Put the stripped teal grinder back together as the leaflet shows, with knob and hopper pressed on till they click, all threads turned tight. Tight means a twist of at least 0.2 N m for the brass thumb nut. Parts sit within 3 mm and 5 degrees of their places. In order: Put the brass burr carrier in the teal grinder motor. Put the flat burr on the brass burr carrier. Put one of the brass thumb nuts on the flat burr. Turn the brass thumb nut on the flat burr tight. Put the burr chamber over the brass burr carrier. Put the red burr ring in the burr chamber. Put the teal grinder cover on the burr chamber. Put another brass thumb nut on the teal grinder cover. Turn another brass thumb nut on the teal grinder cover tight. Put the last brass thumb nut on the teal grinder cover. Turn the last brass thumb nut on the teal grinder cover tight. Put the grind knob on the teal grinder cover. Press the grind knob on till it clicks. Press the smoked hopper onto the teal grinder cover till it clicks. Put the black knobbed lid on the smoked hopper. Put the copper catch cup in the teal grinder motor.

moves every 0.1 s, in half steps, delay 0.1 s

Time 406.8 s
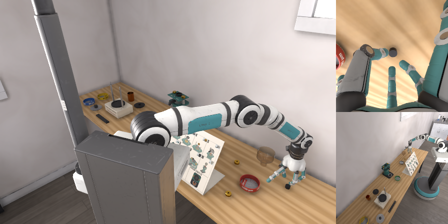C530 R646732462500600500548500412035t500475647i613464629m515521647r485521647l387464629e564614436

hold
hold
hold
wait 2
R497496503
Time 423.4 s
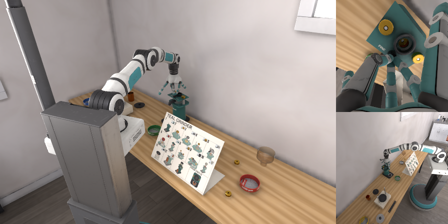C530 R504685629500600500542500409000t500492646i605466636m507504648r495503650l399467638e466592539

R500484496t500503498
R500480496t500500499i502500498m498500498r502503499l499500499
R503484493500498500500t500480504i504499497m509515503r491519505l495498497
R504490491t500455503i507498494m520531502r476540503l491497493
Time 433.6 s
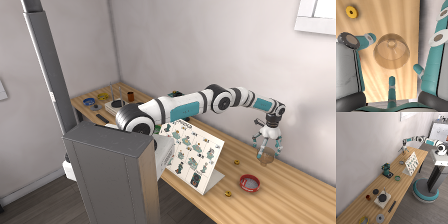C530 R629713505500600500592500461108t500438646i612464630m536550647r463551647l387464629e545612463

R496514498e499524502
R496530498e497534501
R496534498e499538502
R498522499
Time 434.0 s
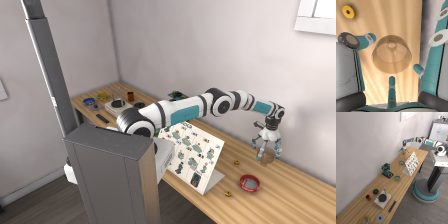C530 R629718505500600500592500461108t500438646i612464630m536550647r463551647l387464629e545616463

R498508499e503518499
hold
hold
Re500504500
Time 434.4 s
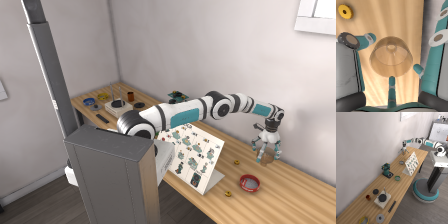C530 R629720505500600500592500461108t500438646i612464630m536550647r463551647l387464629e545619463

hold
R497500497
R498504495
R499512493
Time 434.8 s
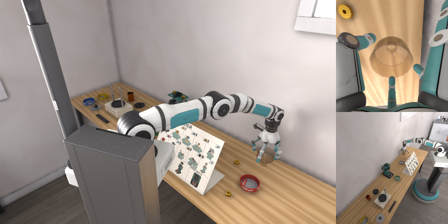C530 R629721505500600500592500461108t500438646i612464630m536550647r463551647l387464629e545619463

R499516493
R498514495
R496506498
hold
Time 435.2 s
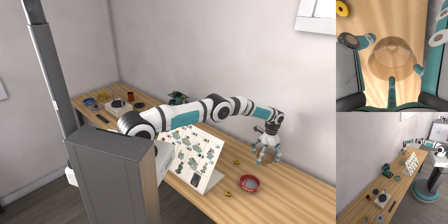C530 R630724504500600500592500461108t500438646i612464630m536550647r463551647l387464629e545622462

hold
Rt500501500m499499500r501499500
R498498499t500505500m497496500r503496500
Rt500508500m495493500r505493500
Rt500510500m494492500r506491500
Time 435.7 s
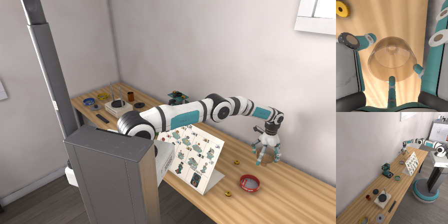C530 R630724504500600500592500461103t500441646i612464630m535548647r465549647l387464629e545623462

Rt500511500m494491500r507491500
Rt500505499i500500499m497496499r503496499l501500501
Rt500512497i498501502m493491498r506492498l505501504
Rt500521495i495501504m489485496r510485496l506502505
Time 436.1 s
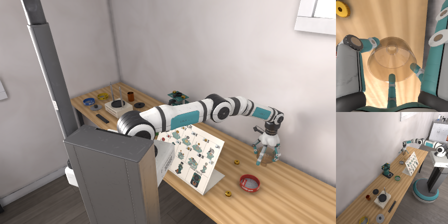C530 R630724504500600500592500461090t500447646i611464631m531543647r469543647l388464630e545623462

R496494498t500522494i494502505m488483495r511484496l506502505
R496480498t500524494i494502505m487481495r513482496l506502505
R496462500i496501503l506502505
R487444501i498501502l506502504
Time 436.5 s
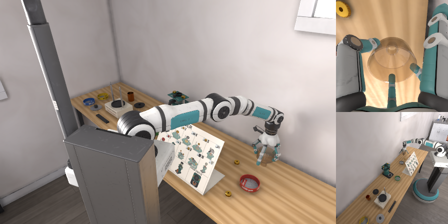C530 R629723504500600500592500461088t500449646i603467638m530542646r469542646l394466635e545621462

R478434502l506502504
R472418504i498500501l506502504
R465410505l507502504
R456404506
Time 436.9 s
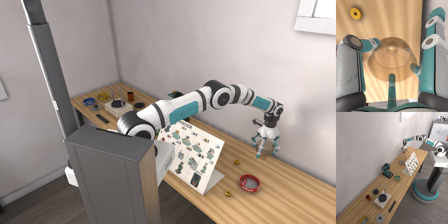C530 R626710504500600500592500461087t500449646i599468641m531542646r470542647l402468640e543604462

R453404504l505501502
R451406504i503499498l504501502
R452410500l504501502
R459418500
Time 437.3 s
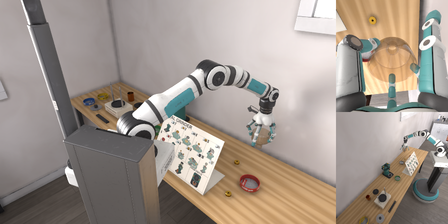C530 R617690506501600500592500461087t500449646i596468642m531542646r470542647l408470644e536583461

R467430501
R475446503
R484460502
R491478501
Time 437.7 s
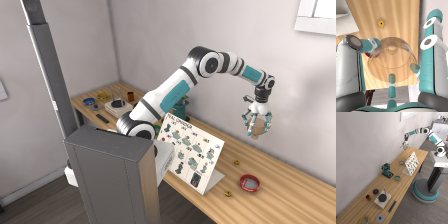C530 R610675506500600500592500461087t500449646i597468642m531542646r470542647l411471645e529570460

hold
hold
hold
hold
hold
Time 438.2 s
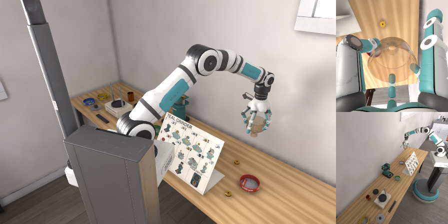C530 R609673506500600500592500461087t500449646i597468642m531542646r470542647l411471645e528569459

R496486498e500492500
R496470498e499476502
R498456499e500464500
R499454497e502460501
R499458497e501460503
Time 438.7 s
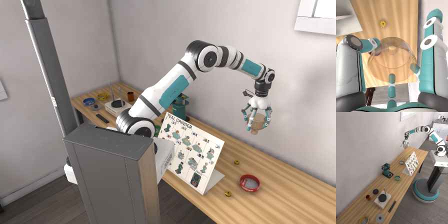C530 R609667506500600500592500461087t500449646i597468642m531542646r470542647l411471645e527564459

R496470498e503470503
hold
hold
hold
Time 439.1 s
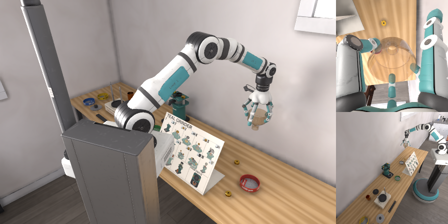C530 R609661506500600500592500461087t500449646i597468642m531542646r470542647l411471645e528558459

hold
hold
B500501500
B502504500
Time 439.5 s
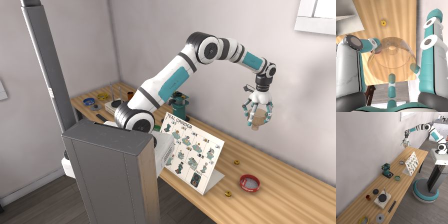C530 R609662506500600500592500461087t500449646i597468642m531542646r470542647l411471645e528558459

B505511500
B508518500
B511525500
B514531500
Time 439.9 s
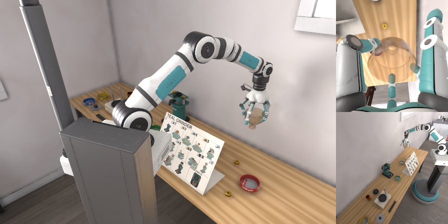C530 R605662511500600500592500461087t500449646i597468642m531542646r470542647l411471645e524558463

B517537500
B519542500
B522547500
B524551500
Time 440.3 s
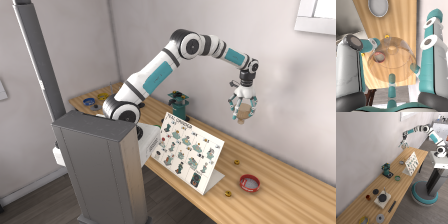C530 R592662524500600500592500461087t500449646i597468642m531542646r470542647l411471645e513558475

B525555500
B526559500
B528562500
Rr513483495 B529564500
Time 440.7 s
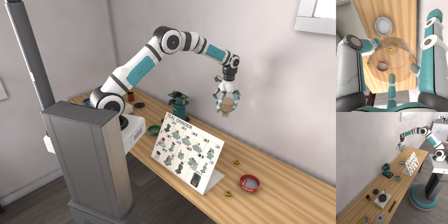C530 R571661547500600500592500461087t500449646i597468642m531542646r470542647l411471645e490558500

B530565500
B530566500
B530566500
B529565500
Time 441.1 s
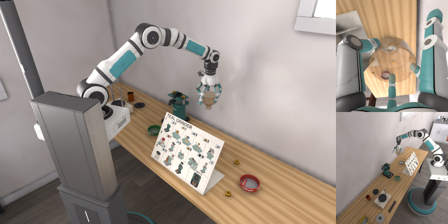C530 R550662570500600500592500461087t500449646i597468642m531542646r470542647l411471645e469558523

B529563500
B528561500
B527558500
B525555500
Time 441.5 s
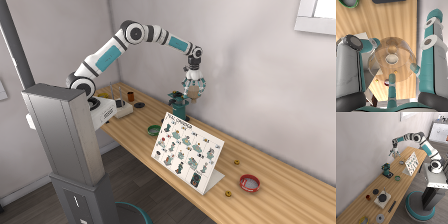C530 R530661592500600500592500461087t500449646i597468642m531542646r470542647l411471645e449558544

B523551499
B521546499
B518541500
B516535501
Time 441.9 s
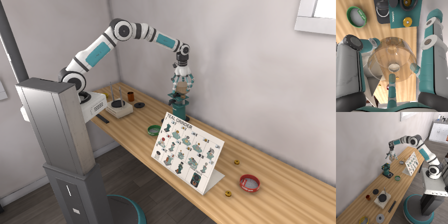C530 R515661608500600500592500461087t500449646i597468642m531542646r470542647l411471645e434558561

B513529500
B511523500
B508516500
B504510500
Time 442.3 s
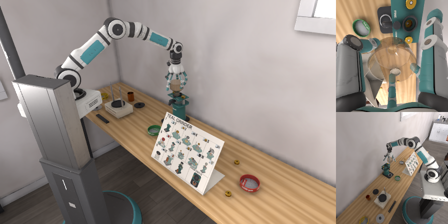C530 R507661616500600500592500461087t500449646i597468642m531542646r470542647l411471645e427558568

hold
hold
hold
hold
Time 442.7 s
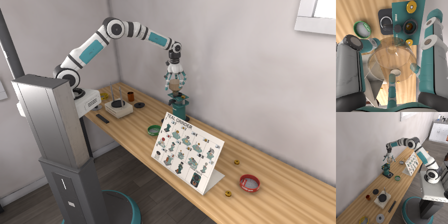C530 R506661617500600500592500461087t500449646i597468642m531542646r470542646l411471645e425558570

hold
hold
hold
hold
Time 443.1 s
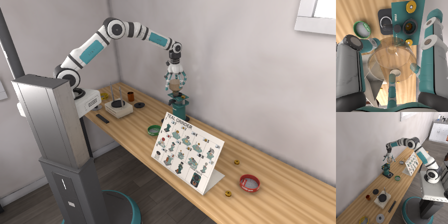C530 R506661617500600500592500461087t500449646i597468642m531542646r470542647l411471645e425558570

R502498516
R507498535
R512500555
R517502563
R516506561
